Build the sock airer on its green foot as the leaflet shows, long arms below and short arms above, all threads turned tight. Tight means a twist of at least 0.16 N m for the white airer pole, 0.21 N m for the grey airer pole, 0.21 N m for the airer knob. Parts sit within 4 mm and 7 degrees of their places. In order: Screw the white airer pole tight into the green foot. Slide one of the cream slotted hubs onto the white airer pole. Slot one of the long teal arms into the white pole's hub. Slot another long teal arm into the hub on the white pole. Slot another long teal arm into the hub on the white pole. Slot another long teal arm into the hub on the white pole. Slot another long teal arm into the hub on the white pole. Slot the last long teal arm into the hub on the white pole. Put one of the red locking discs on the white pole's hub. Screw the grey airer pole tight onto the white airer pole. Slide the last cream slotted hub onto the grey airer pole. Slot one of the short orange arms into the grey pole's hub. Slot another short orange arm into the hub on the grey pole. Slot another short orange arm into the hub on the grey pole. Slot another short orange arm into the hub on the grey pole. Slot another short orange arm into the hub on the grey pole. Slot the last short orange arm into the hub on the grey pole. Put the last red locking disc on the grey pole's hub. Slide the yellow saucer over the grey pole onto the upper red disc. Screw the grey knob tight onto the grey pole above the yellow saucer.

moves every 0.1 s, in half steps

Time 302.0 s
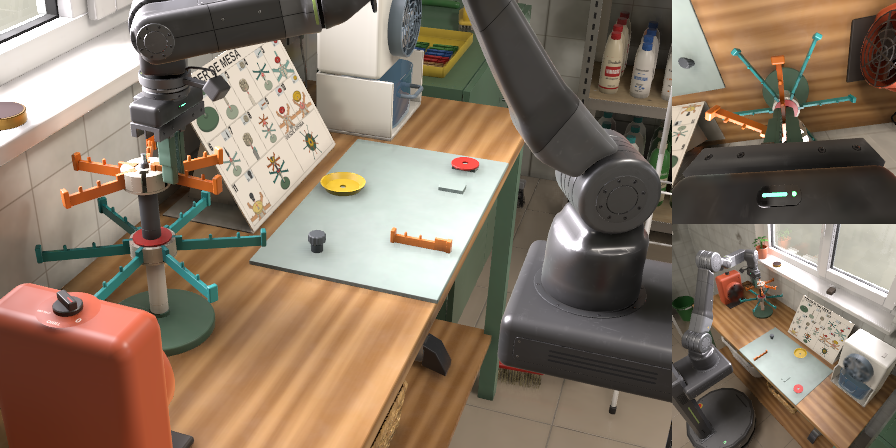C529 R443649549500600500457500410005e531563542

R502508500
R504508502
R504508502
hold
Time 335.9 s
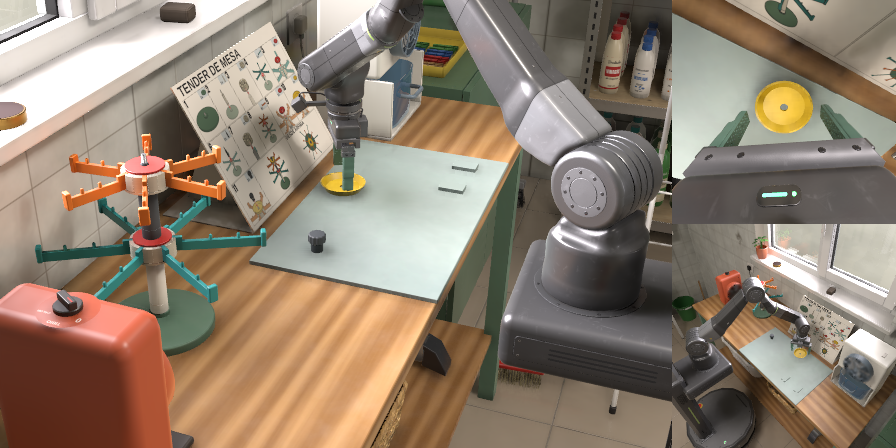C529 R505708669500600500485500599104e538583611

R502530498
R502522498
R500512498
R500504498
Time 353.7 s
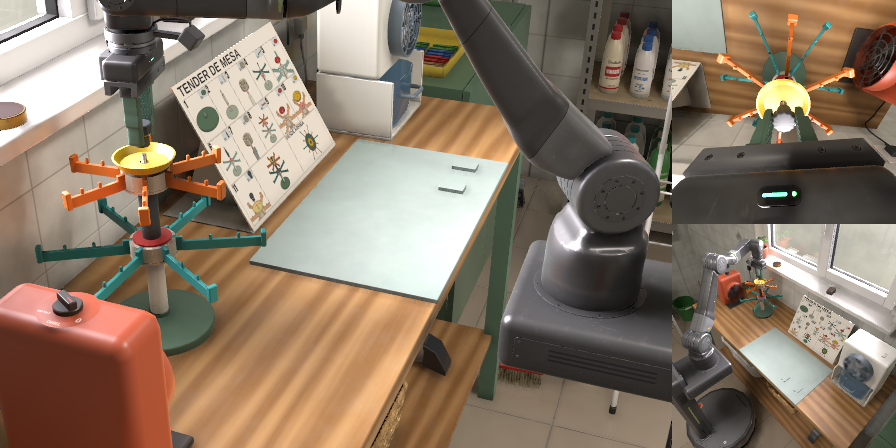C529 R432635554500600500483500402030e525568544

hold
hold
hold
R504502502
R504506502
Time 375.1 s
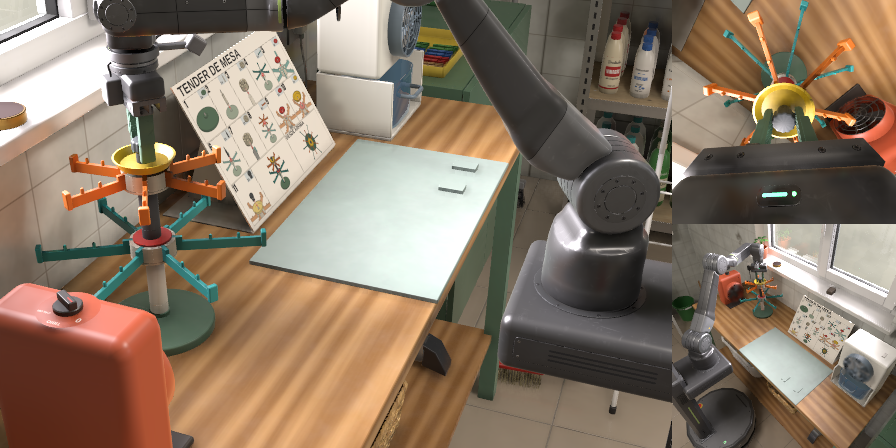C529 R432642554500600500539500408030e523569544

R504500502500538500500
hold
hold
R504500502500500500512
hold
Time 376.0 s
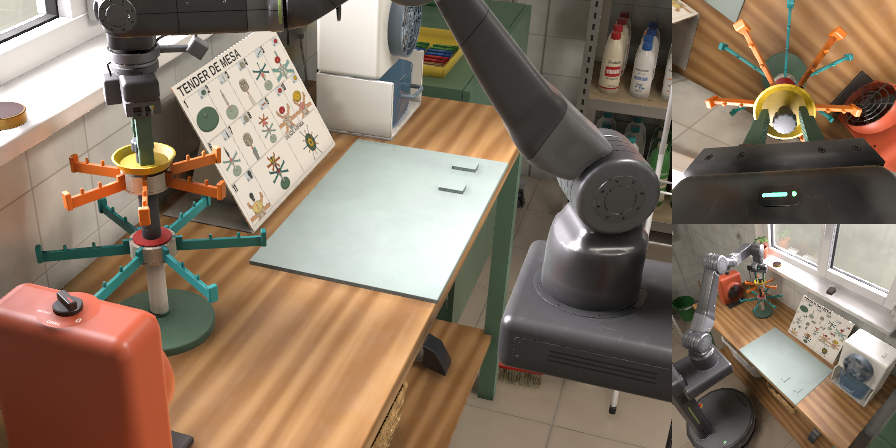C529 R432643555500600500532500405042e523569544

R502498500500418500500
R502498502500402502500
R504498502500398500500
R504496500500398500500
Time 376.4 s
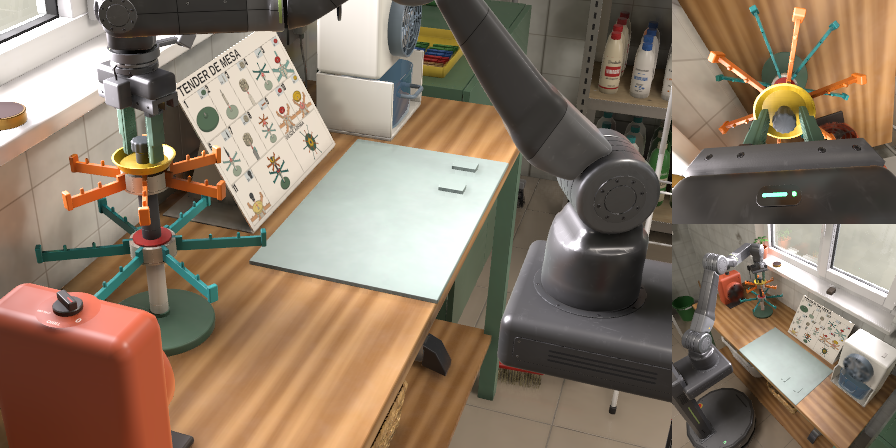C529 R432642555500600500585500447042e524569544

R502498500500398500500
R502498500500398500500
R504498502500398500500
R504498502500398500500
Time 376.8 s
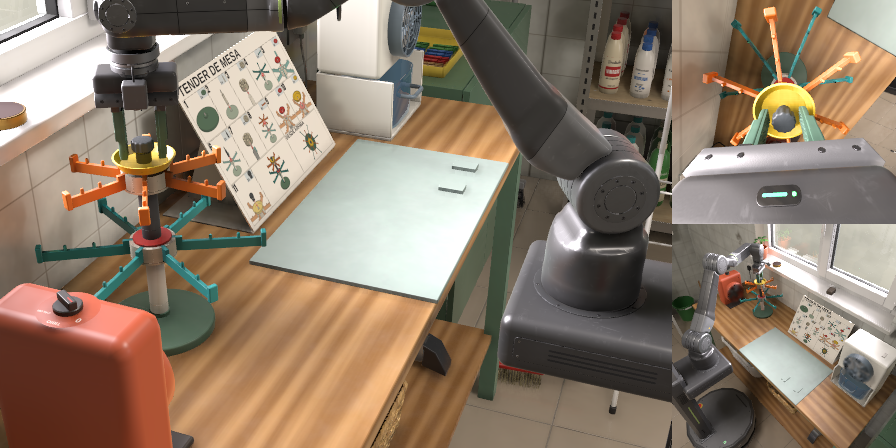C529 R432642554500600500598500521042e524569544

R504498502500398500500
R502500500500398500500
R502498500500398500500
R502498502500398500500
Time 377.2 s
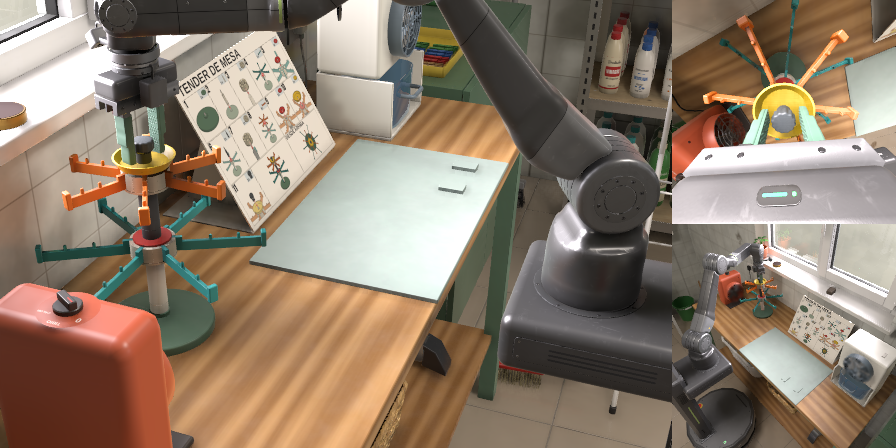C529 R432642554500600500555500583042e524569544

R504498502500398500500
R504498502500398500500
R502498500500398500500
R502498500500398500500
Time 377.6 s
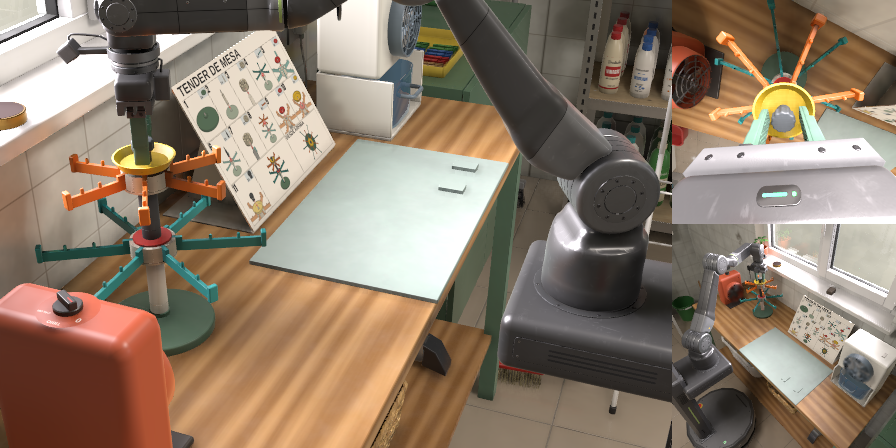C529 R432642554500600500481500598042e524569544

R504498500500398500500
R504498502500400500500
R502498502500400500500
R502498502500398502500
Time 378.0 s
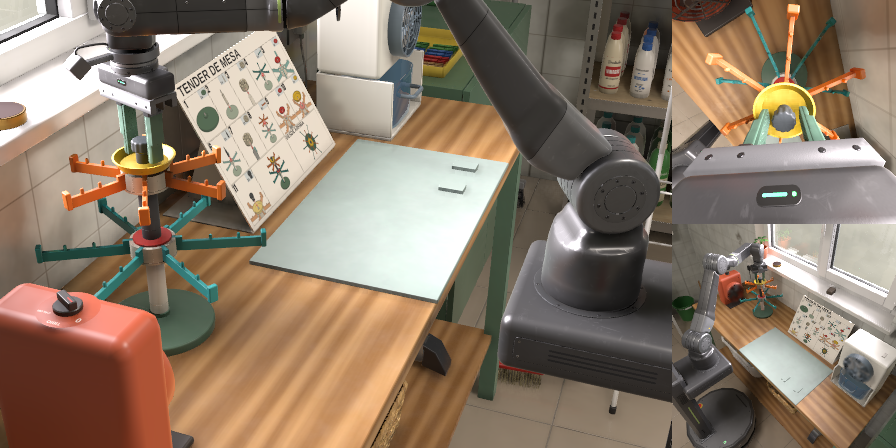C529 R432642554501600500418501558042e523569544

R504498500500398502500
R504498500502398500500
R502498502502398500500
R502498502500398500500
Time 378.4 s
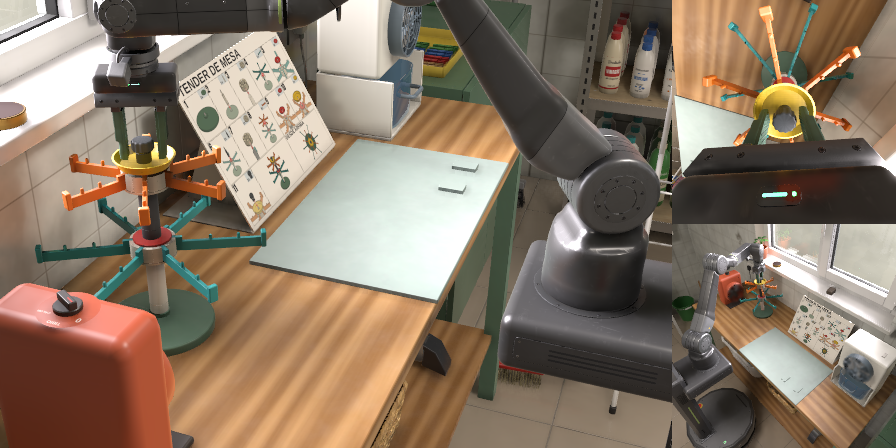C529 R432642554500600500401500484042e523569544

R504498502500398500500
R504498500500398500500
R502498500500398500500
R502498500500398500500
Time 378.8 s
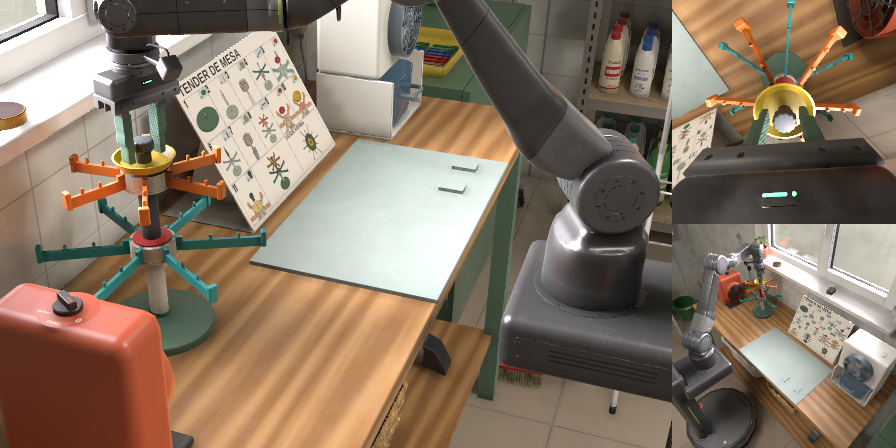C529 R432642554500600500440501420042e523569544

R502498502500406500500
R504498502498442500500
R504498502498480500500
R502498502500496502500
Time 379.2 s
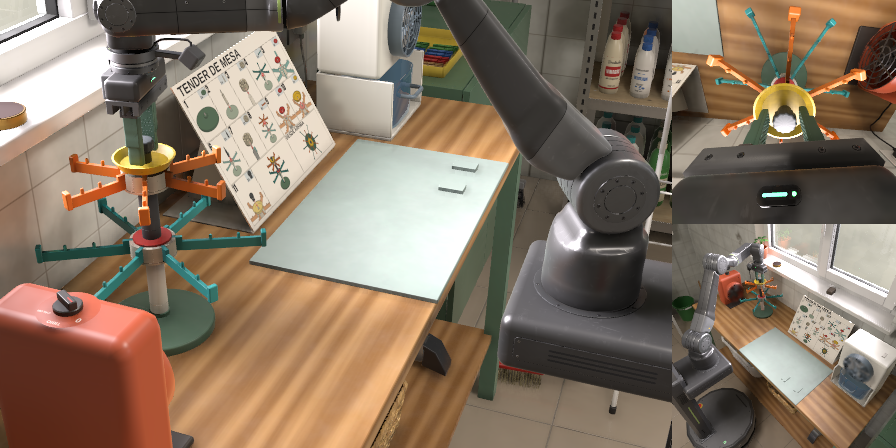C529 R432642554501600500482500402042e523569544

R502498500500500502460
R504498500500500500460
R504498502500500500460
hold
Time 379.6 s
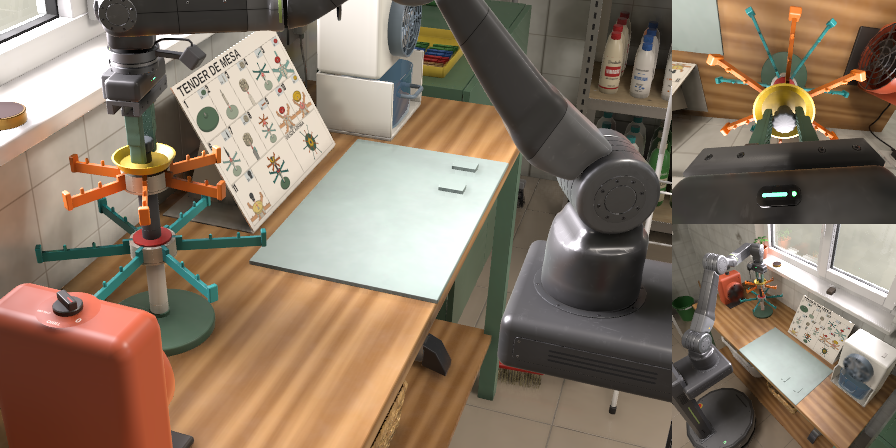C529 R432642554500600500482500402031e524569544

R502500502500502500490
R502500502500502500490
R502500502500508500490
R504500502500542500500
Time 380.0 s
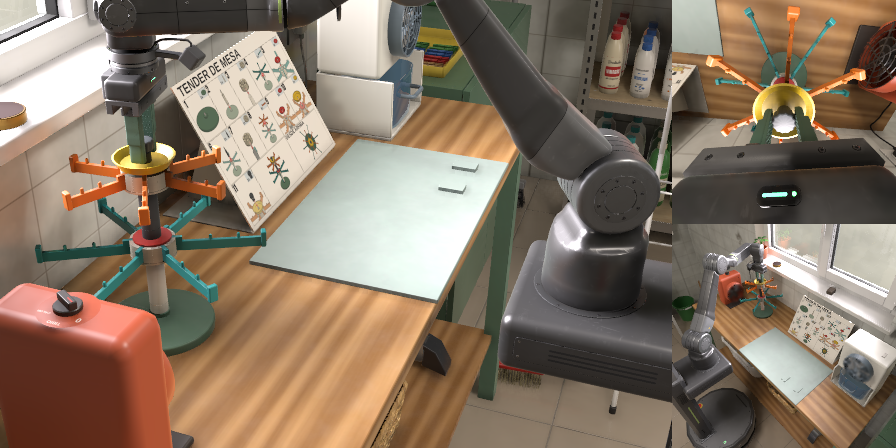C529 R432642554500600500480500402030e523569544

R504500502500580500500
R502500502500598500500
R502500502500602500500
R504500502500602500500
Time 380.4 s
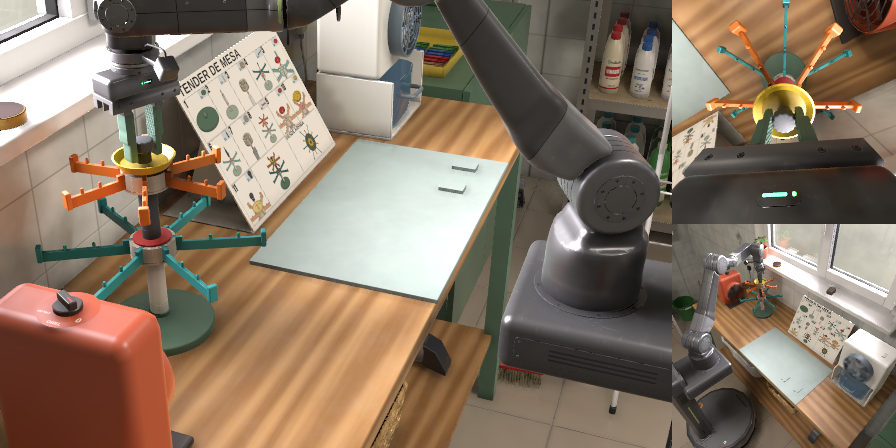C529 R432642554500600500423500436030e523569544

R504500502500602500500
R502500502500602500500
R502500502500602500500
R504500502500602500500
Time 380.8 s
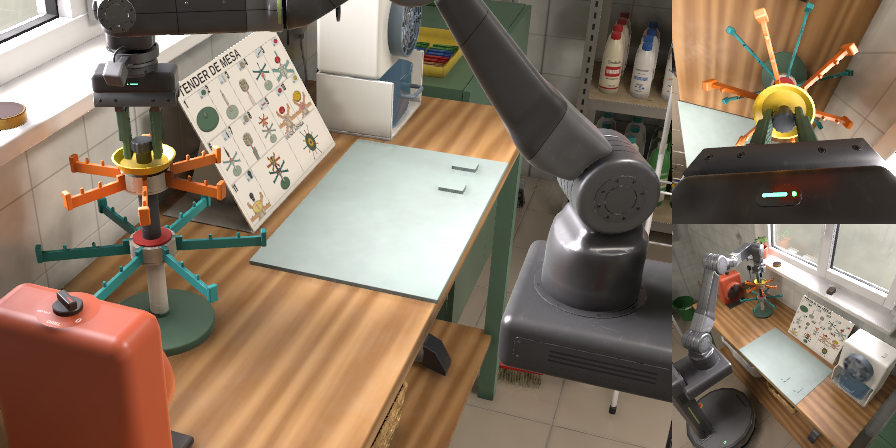C529 R432642554500600500400500508030e523569544

R504500502500602500500
R504500502500602500500
R504500502500602500500
R504500502500602500500
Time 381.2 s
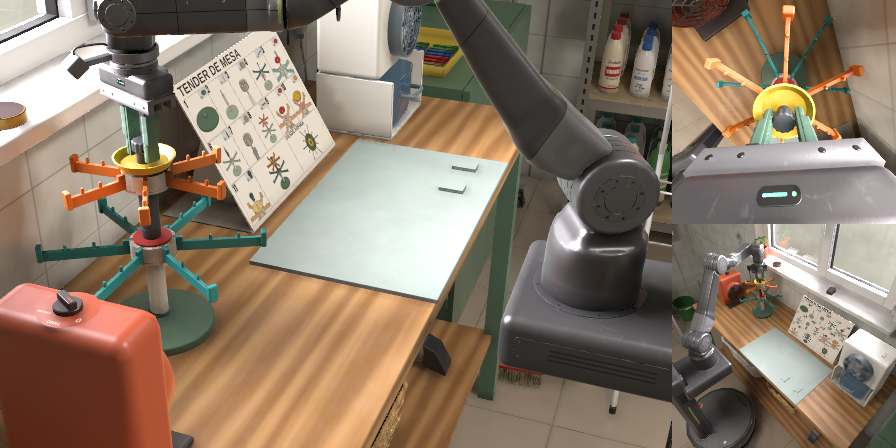C529 R432642554500600500434500575030e523569544

R504500502500602500500
R504500502500602500500
R504500502500602500500
R504500502500602500500
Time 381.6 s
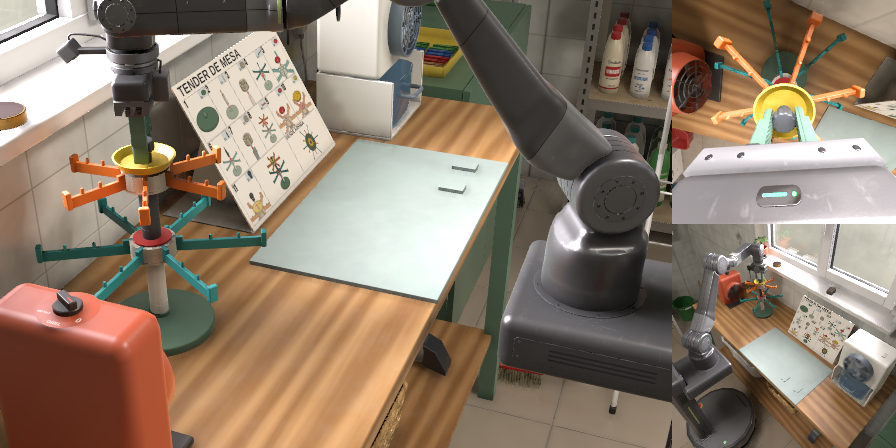C529 R432642554500600500506500600030e523569544

R504500502500602500500
R504500502500602500500
R504500502500602500500
R504500502500602500500
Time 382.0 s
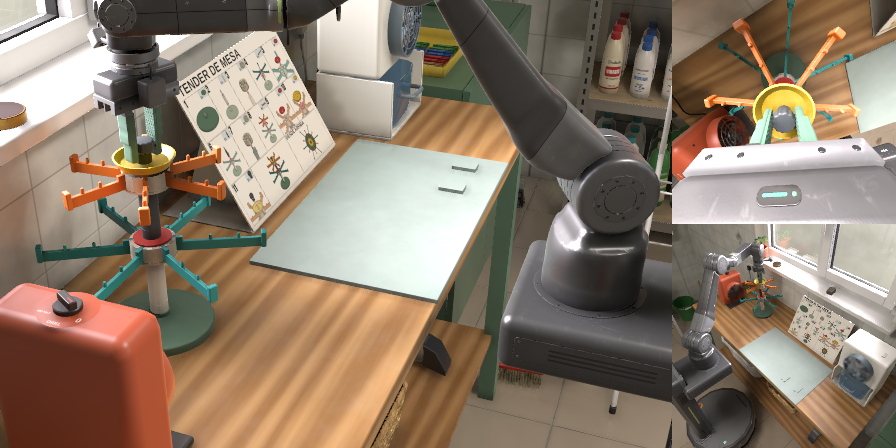C529 R432642554500600500574500568030e523569544

R504500502500602500500
R504500502500602500500
R504500502500602500500
R504500500500602500500
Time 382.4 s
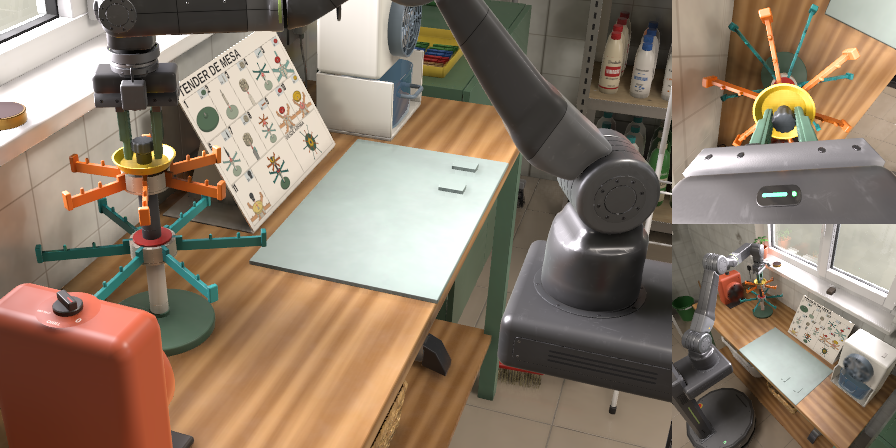C529 R432643554500600500600500497030e524569544

R504500500500602500500
R502500502500602500500
R502500502500602500500
R504500502500602500500
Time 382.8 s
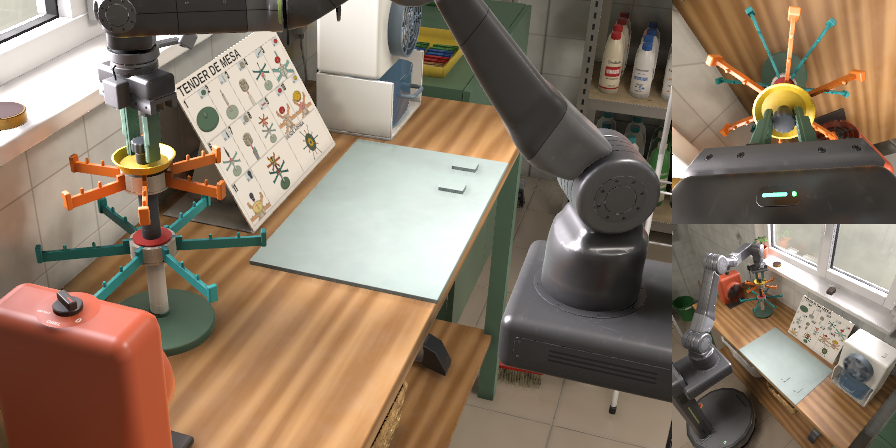C529 R432643554500600500569500428030e523569544

R504500500500596500500
R502500502500560500500
hold
hold
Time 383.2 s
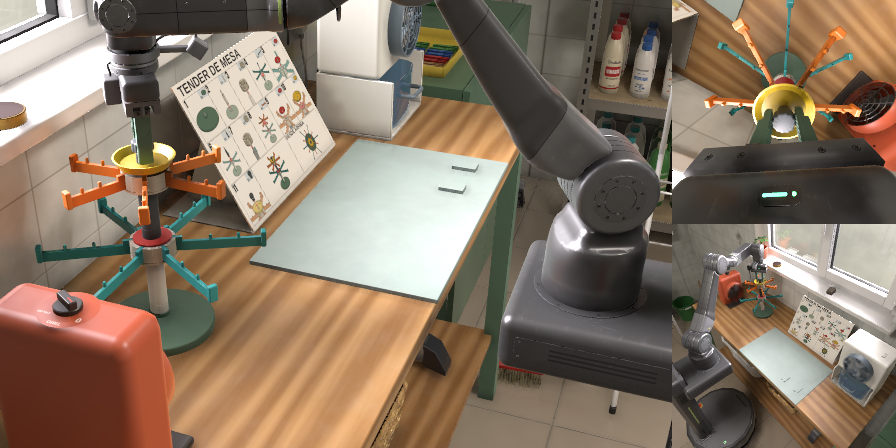C529 R432643554500600500530500405030e523569544

R502500502500500500500
hold
R504500502500500500512
hold
hold
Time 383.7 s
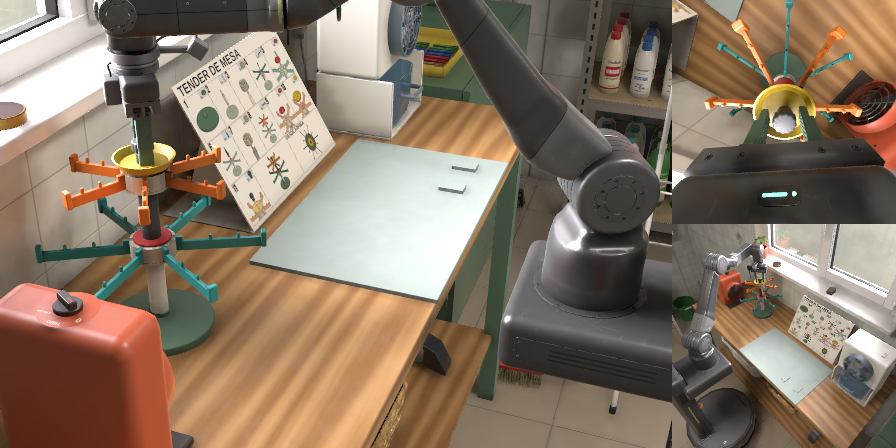C529 R432643554500600500530500404042e523569544

R502498500
R502496500500492500500
R502498500500456502500
R504498502500418502500
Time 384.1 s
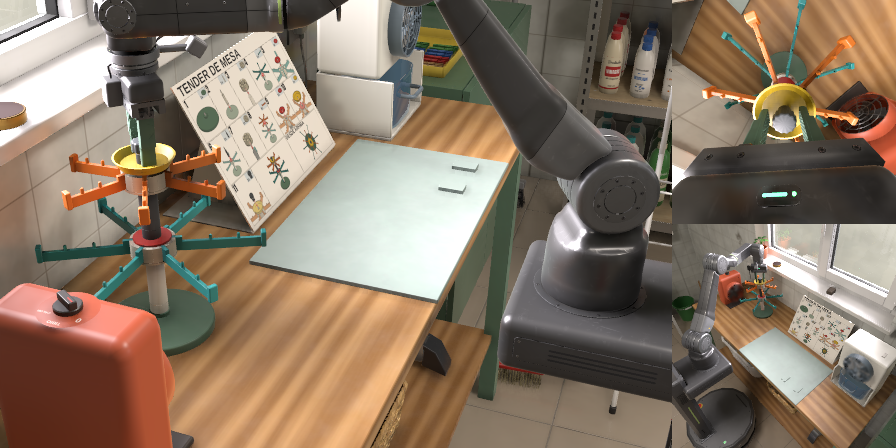C529 R432643554500600500550500414042e523569544

R504498502500400500500
R502498500500396500500
R502498500500396500500
R504498500500396500500
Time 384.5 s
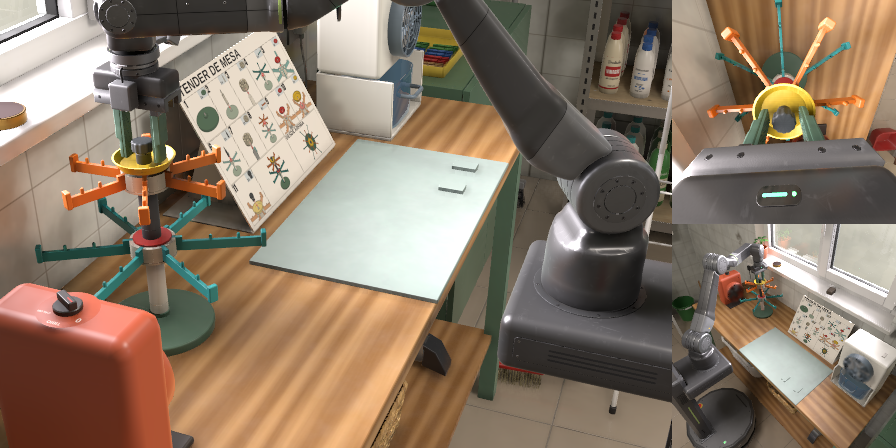C529 R432643554500600500597500474042e524569544

R504498502500396500500
R502498502500398500500
R502498502500398500500
R504498500500396500500
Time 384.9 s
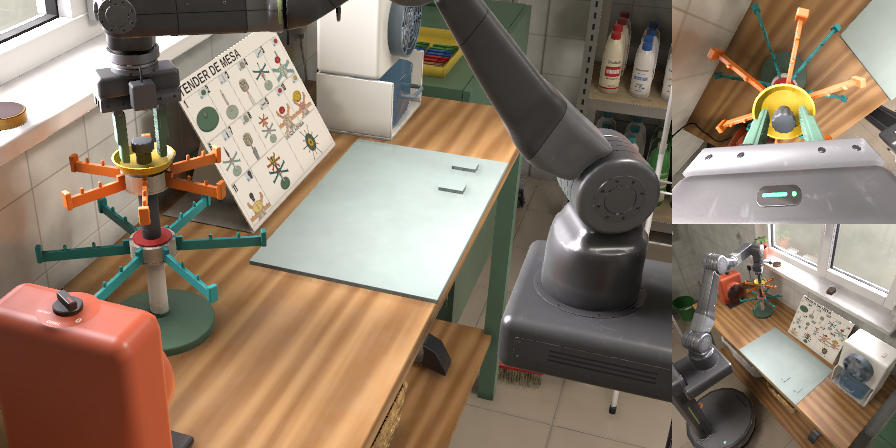C529 R432643554500600500587500550042e523569544

R504498500500396500500
R502498502500396500500
R502498502500398500500
R502498502500398500500
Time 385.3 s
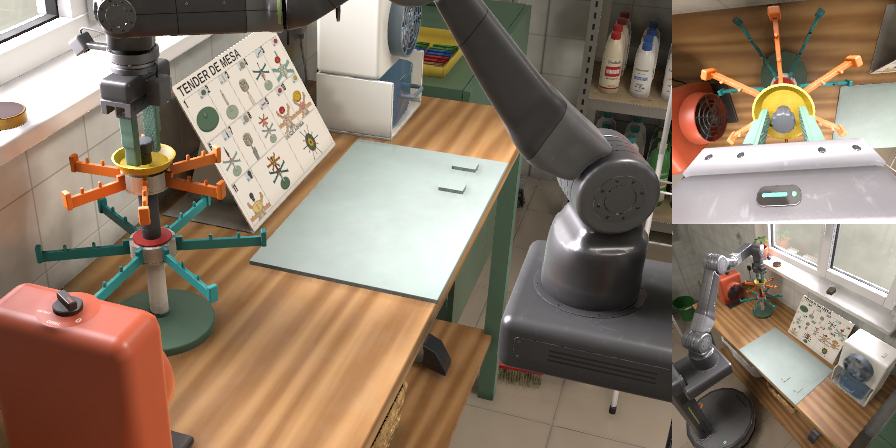C529 R432643554500600500526500596042e523569544

R504498500500396500500
R504498500500396502500
R504498500500398502500
R504498502500404500500
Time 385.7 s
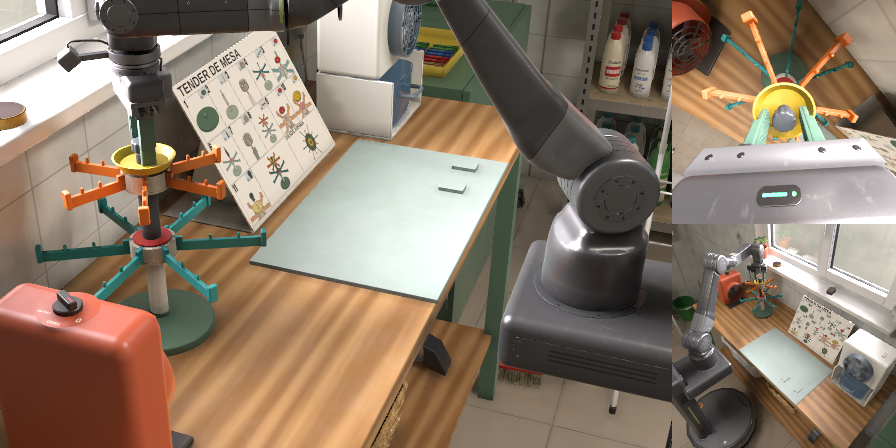C529 R433643554500600500451500587042e524569544

R502498502500440500500
R502498502500480500500
hold
R502498500500500500460
R502498500500500500460
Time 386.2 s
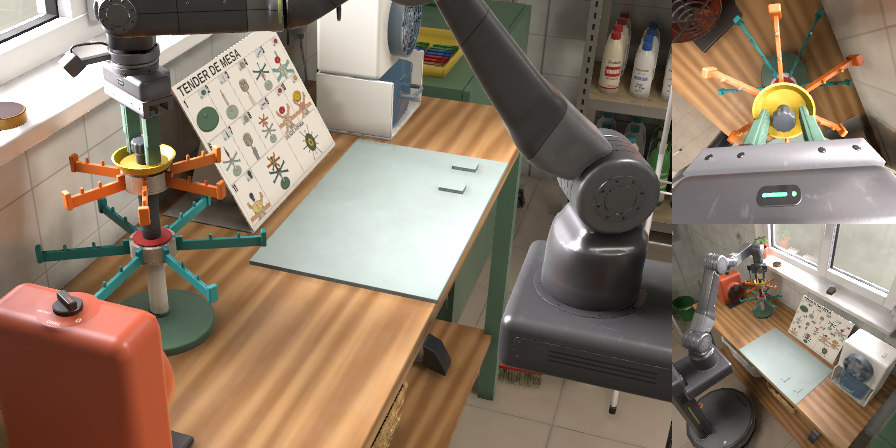C529 R432643554500600500436500577042e523569544

R504500502500500500460
R504498502
R502498502500500500490
R502498502500500500490
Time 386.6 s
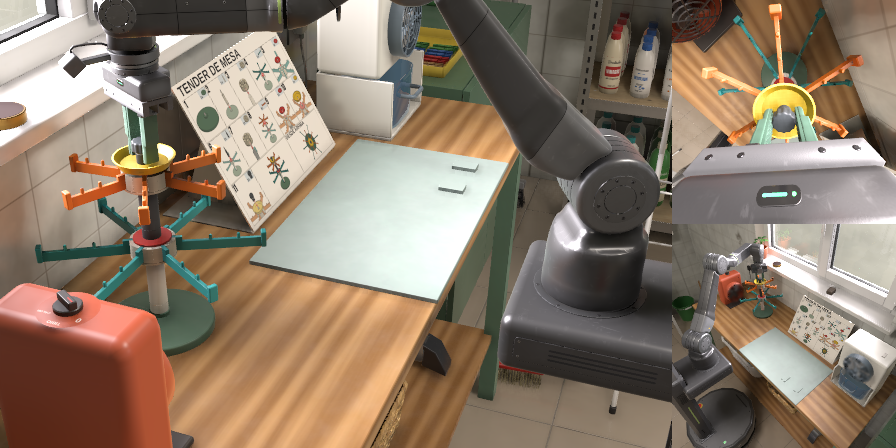C529 R432643554500600500436501577030e523569544

R504498502500508500490
R504498502500544500500
R504498502500584500500
R502498502500602500500
